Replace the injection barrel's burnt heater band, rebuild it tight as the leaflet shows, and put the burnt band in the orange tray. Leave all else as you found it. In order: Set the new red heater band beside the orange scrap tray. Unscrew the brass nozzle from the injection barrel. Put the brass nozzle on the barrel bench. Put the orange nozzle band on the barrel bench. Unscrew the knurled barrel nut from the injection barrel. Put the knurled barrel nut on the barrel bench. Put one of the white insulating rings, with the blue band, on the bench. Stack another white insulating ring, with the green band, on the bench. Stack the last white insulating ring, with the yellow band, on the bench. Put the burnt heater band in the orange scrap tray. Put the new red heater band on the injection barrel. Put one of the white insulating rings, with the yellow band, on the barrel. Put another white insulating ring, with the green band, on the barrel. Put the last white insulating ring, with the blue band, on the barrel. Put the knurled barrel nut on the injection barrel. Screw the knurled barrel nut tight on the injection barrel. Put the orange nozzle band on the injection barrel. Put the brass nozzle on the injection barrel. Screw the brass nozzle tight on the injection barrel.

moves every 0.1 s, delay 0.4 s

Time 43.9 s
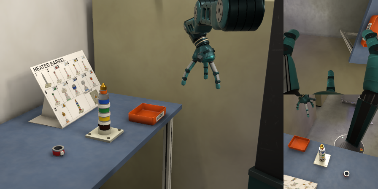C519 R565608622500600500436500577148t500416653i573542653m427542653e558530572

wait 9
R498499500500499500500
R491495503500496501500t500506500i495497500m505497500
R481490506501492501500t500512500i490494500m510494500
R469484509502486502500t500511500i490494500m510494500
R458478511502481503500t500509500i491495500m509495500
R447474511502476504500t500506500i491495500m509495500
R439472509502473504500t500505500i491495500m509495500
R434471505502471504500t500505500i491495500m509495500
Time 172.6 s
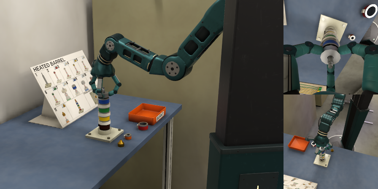C519 R460618598500600500578500438035t500474636i523513636m478513635e531575557

R500500500500509500500t500498500i501501500m499501500
R500500500500527499500t500497500i502501500m498501500
R500500499499546499500t500498500
R499500500500557500500m499501499
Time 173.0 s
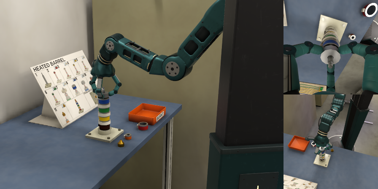C519 R460618598500600500577500436038t500473636i524514636m477513636e531575557

R499501500500559500500
R499500500500559499500
R500500500500559499500m499500501
R500499500501556499500
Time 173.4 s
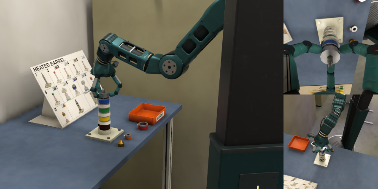C519 R461618598500600499541499409043t500470636i526515637m475515636e527573555

R500500500501553499500
R500499500500537500500t500500501
R501499501500517500500
hold
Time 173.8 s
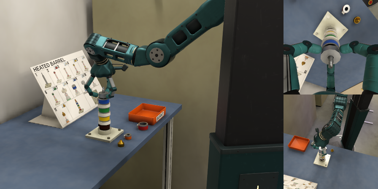C519 R460618598500600499460499408044t500470636i526515637m474515636e516563557

hold
Rt500502500i499499500m501500500
R500500500500498500500t500506500i496497500m504498500
R500500500500495500500
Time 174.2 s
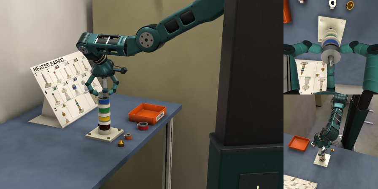C519 R460618599500600500425500433044t500470637i526515637m474515636e508550561

R500501500500490500500t500504500i498499500m504498500
R500501500500473500500t500500499i497498498m502499499
R500501500499454500500t500503497i493496495m506497496
R500500499500443500500t500507495i488493493m510494494
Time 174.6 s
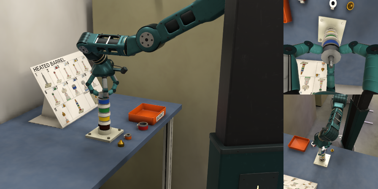C519 R460618598500600500427500432039t500473637i524514637m476514636e508550561

R500500500500440500500m510494494
R500499500500441501500
R500499500500441501500
R500499500501441501500
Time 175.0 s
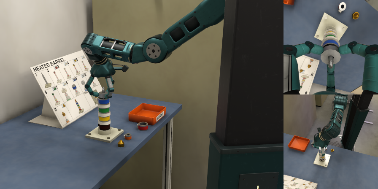C519 R460618598500600499464499407036t500474636i523513636m477513636e513559558

R500499500501445501500
R500499501501464501500
hold
R500499500500497500500
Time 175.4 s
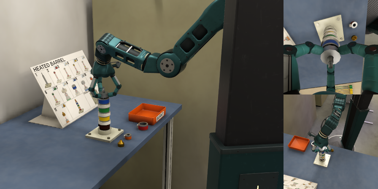C519 R460618598501600499545499411035t500474636i523513636m478513635e525571555

Rt500506497i492495496m508495496
Rt500505497i493495496m506496496
R500499500500501500500t500503499i495497498m504497498
R500499500500502500500t500501499i498499499m502499499
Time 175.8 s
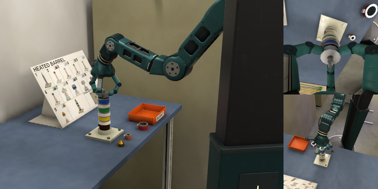C519 R460618598500600500578500438035t500474636i523513636m478513635e531575556

R500499500500503500500t500499500i501500500m499500500
R500500500500504500500t500499500
R500500500500509499500t500498500i501501500m499501500
R500500500499527499500t500498500i502501500m498501500
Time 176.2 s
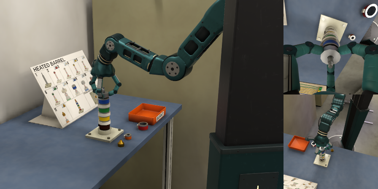C519 R460618598500600500578500437036t500474636i523513636m477513636e531575557

R500500500500546500500
R500501500500557500500m499501499
R499501499500559500500m500500499
R499500500500559499500t500499500
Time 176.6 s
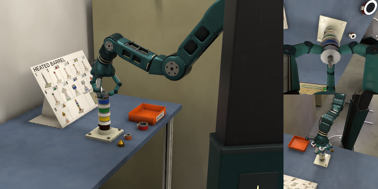C519 R460617598500600500571500429040t500472636i524514636m476514636e530574556

R500499500500558499500m500500501
R500499501501556499500
R500500500501553499500m499500501
R500499500500537500500
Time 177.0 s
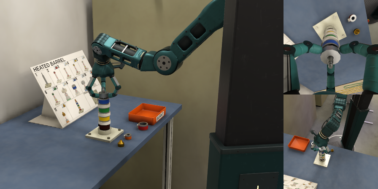C519 R460618598499600499500499400042t500471636i526515636m475515635e522569555

R501499500500517500500
hold
hold
Rt500501500i499499500m501499500
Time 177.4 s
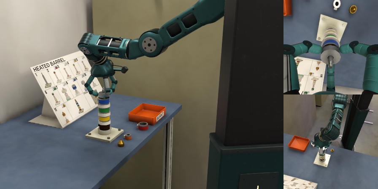C519 R460618598500600500431500428043t500470636i526515636m474515636e510554560

R500500500500497500500t500505500i496498500m504498500
R500500500500495500500
R500501500500490500500t500504500i496498500m501500500
R500501500499473500500t500500499i498499498m503498498
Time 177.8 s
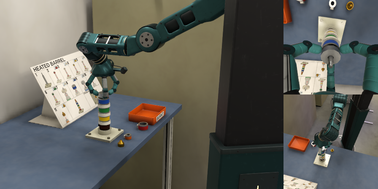C519 R460617598500600500425500433043t500470636i526515636m474515636e507550561

R500500500499454500500t500502498i495497497m506497497
R500500500500443500500t500505497i492495495m509495495
R500500500501441500500t500506497i491495495m509495495
R501500500501441501500t500507496i490494494m509495494
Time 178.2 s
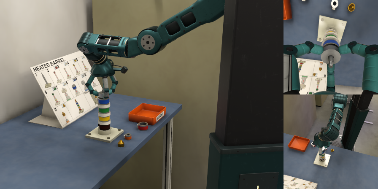C519 R460617598500600500433500425037t500474637i523513637m476514637e509552560

R501499500500441501500m509495495
R501499501500441500500t500507497
R500499501500445500500
R500498501500464501500
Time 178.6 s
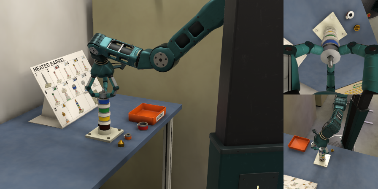C519 R460618598501600499505499400035t500474635i522513636m478513636e519566556

R500496501
hold
R500498500500500500500t500505497i492495495m507495496
Rt500504498i493496496m506496497
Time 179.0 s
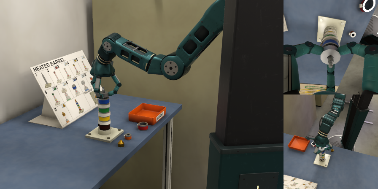C519 R460617598501600500574499433035t500474635i522513636m478513636e529574556

hold
R500498500500501500500t500506497i492495495m508495496
R500489500500504500500t500504498i495496497m505497497
R500478499500508500500i495496497
R500468494500511500500i495496497m505496497
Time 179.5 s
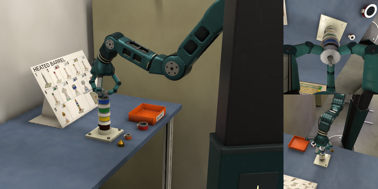C519 R460617598500600500578500438035t500474636i522513636m478513636e530574557

R500465486500512500500i495496497m505497497
R499475468i494495496m506496497
R499492449500502499500t500505498i493495496m506496497
R500513438500498499500t500506497i492494495m507495496
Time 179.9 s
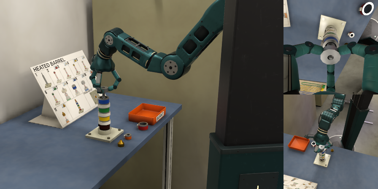C519 R460611598500600500573500432035t500474636i522513636m477513636e529574557

R499528438500497499500i493494495m507495496
R500545450499497499500i493494495m507495496
R500558463499497500500i493494495m507495496
R500568476500497500500i493494495m507495496
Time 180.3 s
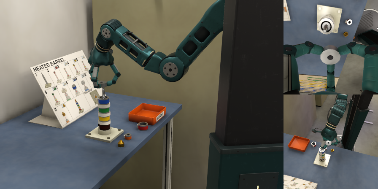C519 R460603583500600500568500426035t500474636i522513636m478513636e527574551

R500570482500496500500i493494495m507495496
R500568487i493494495m507495496
R500563490499497501500i493494495m507495496
R500552494i493494495m507495496
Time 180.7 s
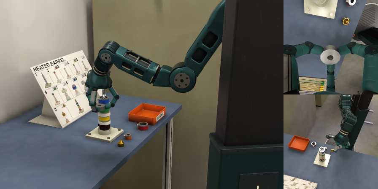C519 R460623564501600500571500429035t500474635i522513636m478513636e534580541

R500540497i493494495m507495496
R499527499i493494495m507495496
R500519500i493494495m507495496
R500509501i493494495m507495496
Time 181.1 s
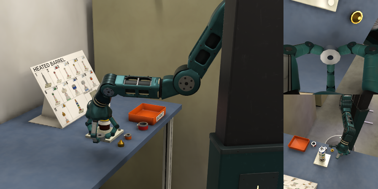C519 R460650559501600500574499433035t500474635i522513636m478513636e537582538

R500503501i493494495m507495496
Ri493494496m507494496
Ri493494496m507494496
Rt500504498i495495497m505496497
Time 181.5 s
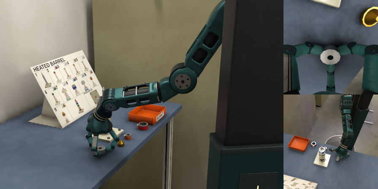C519 R460661558501600499574499433035t500474635i522513636m478513636e534580538

R500500500500499500500t500501499i498498499m502498499
R500500500500498500500t500499500i501500500m499500500
R500500500500497500500t500499500m499501500
R501499500500497500500t500498500i502501500m498501500
R501491500t500498500i502501500m498501500
R500482500t500497500i503502500m497502500
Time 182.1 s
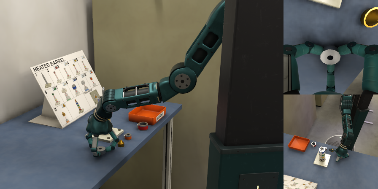C519 R460661558500600500574500433036t500473635i522513636m477513636e534580538

R500478500t500497500
R501480500i502501500
R500488500
hold
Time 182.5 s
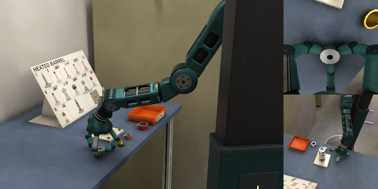C519 R460660558500600500576500436040t500471636i524514636m475514636e535581538

R500500500t500500501
hold
hold
Ri501501501m499500501
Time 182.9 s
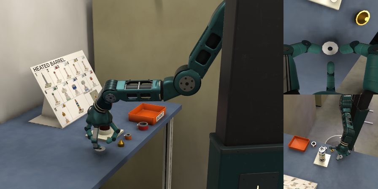C519 R460652559500600500576500436046t500468636i527515636m473516636e537582538

Rt500494506i506503506m494503506
Rt500479514i520511515m480511515
Rt500461516i530517516m470517516
Rt500458509i534520510m466520510
Ri525515502m474515502
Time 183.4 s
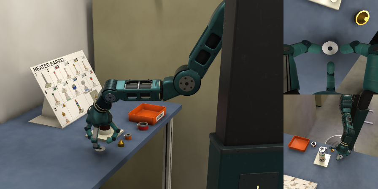C519 R460652559500600500576500436047t500468637i528516637m472516637e537582538

Rt500486498i515509498m485509498
hold
Ri503502499
hold
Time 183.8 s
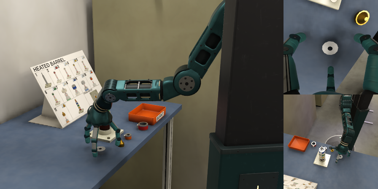C519 R460653559500600500576500436131t500424654i563536654m437536654e537582538

R500495500t500512500i495497500m505497500
R500485500t500514500i489494500m510494500
R500472501500501500500t500511500i490494500m510494500
R500460503500503500500t500506500i490494500m510494500
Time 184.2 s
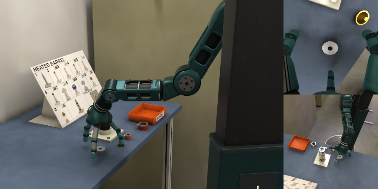C519 R460652559500600500576500436148t500416652i573542652m428542652e537582538

R500449506500506500500t500504500i490494500m510494500
R500439510500510500500t500504500i490494500m510494500
R500434515500514499500t500505500i490494500m510494500
R500433520500517499500t500507500i490494500m510494500
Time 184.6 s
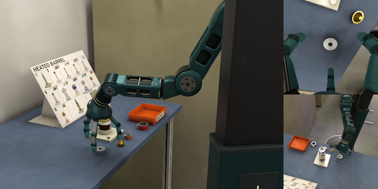C519 R460645559500600500576500435126t500430653i562536652m438536653e538582538

R500437528500519499500t500508500i490494500m510494500
R500444538500522499500t500509500i490494500m510494500
R501458549500523499500t500509500i490494500m510494500
R501477558500524499500t500508500i496497500m504497500
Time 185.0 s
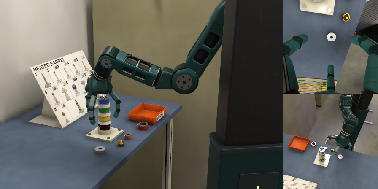C519 R460620563500600500565500424102t500436653i550529652m450529653e536581539

R502494557500522499500t500508500i496498500m504498500
R501504549500518500500t500511500
R501514534501512500500t500502499i495497499m506497499
R501524518501506500500t500501500i499499500m501499500
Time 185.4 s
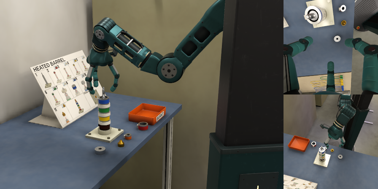C519 R460600580500600500539500408077t500447653i538522653m462522653e525573546

R500532506t500501500
R500535501t500507499i495497499m505497499
R500534500t500502500i501500500m499500500
R500534500t500502500
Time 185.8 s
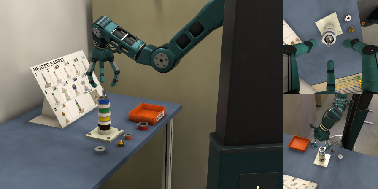C519 R460603598500600499517499401065t500455652i534520652m466519652e520567556

R500530500
R500524500
R500515500
hold
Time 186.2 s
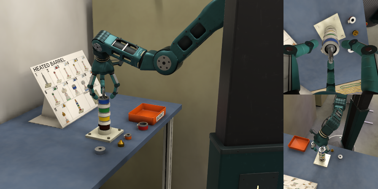C519 R460617598501600500517500401061t500459652i533519652m467519652e522569555

hold
hold
hold
Rt500502500i498499500m502499500
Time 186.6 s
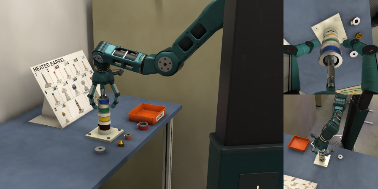C519 R460626598500600500517500401064t500460652i535520652m466520652e523570555

Rt500508500i493496500m507496500
Rt500503500i499499500m501499500
Rt500504499i494497499m506496499
Rt500502500i498499500m502499500
Rt500504500i496498500m504498500
Rt500503501i497498501m503498501
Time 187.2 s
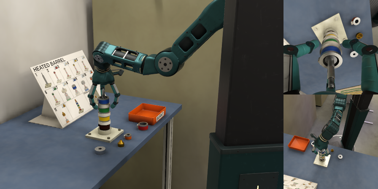C519 R460625599500600500517500401058t500463652i532519652m468519652e524570555

Rt500504500i496498500m503498500
Rt500503499i495497498m505497498
Rt500507497i490494495m510494495
R500499500t500511496i485491494m515491494
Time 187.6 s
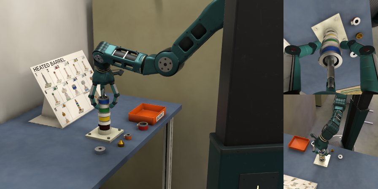C519 R460625599500600500517500401048t500468652i528516653m472516653e524570555

R500490500
R500478500i486492495
R500465500
R500457499
R500453498
R500455493500499500500
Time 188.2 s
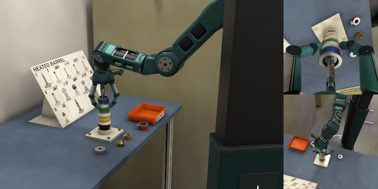C519 R460624599500600500517500401044t500470652i526515652m474515652e524570555

R500469476500496499500
R499487456500493499500
R499505440500490499500
R499518436500489500500
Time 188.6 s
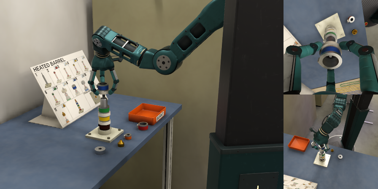C519 R460608598500600500517500401044t500470652i526515652m474515652e522568556

R500537444499488500500
R500553457499487500500
R500564470499487500500
R499568479499487500500
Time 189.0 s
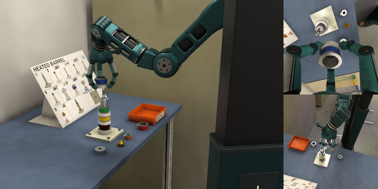C519 R460601583500600501525501403044t500470652i526515652m474515652e522571548

R499567485499489500500
R500563489500491501500
R500552493500494501500
R500540496
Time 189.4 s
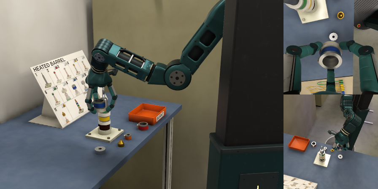C519 R460621564501600500542500409044t500470652i526515652m474515652e531578539

R499527500
R500519501
R500510501
hold
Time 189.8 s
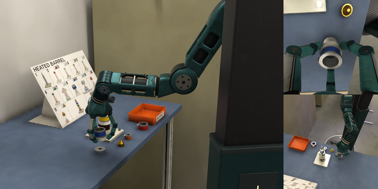C519 R460646559501600500554499416044t500470652i526515652m474515652e534580537

hold
R501501500500499500500t500507498i490494497m511494496
R501501500500498500500t500502499i496498499m504498499
R501501500500497500500t500499500i501500500m499500500
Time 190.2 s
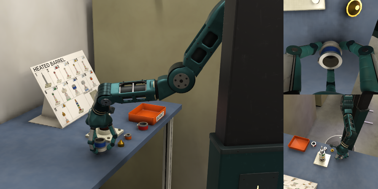C519 R460655559501600500554499416044t500470652i527515652m474515652e532579537

R501499500500497500500t500499500i501501500
R501491500500499500500t500498500i502501500m499501500
R500479501500501500500t500498500i502501500m498501500
R502465503500503500500t500495500i505503500m495503500
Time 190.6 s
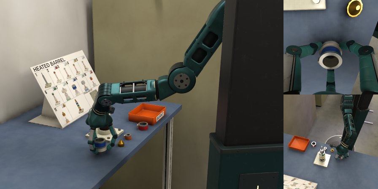C519 R460655558500600500555500417045t500469652i527515652m473515652e533580537

R506458509500505501500t500491500i508505500m491505500
R516463520502515507500t500492500
R525471532504526514500
R533477541505534518500t500498500
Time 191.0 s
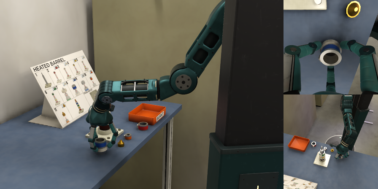C519 R460651559500600500556500417050t500467652i529517652m471516652e534580537

R534478546506535519500
R525485547506531517500
R511494545505525513500
R492505538503515507500
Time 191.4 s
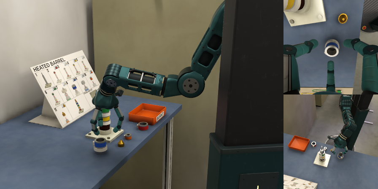C519 R465636566490599503539507408068t500458652i537521652m463521652e543584538

R478513529
R476514520501501500500
R482512513
R488510509
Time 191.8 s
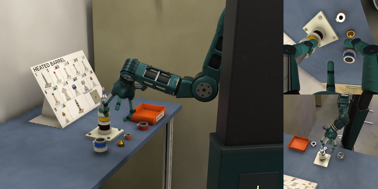C519 R475629585471594518494517402069t500457652i537521652m463522652e553587539

R491508506500500501500
R495504504
hold
hold
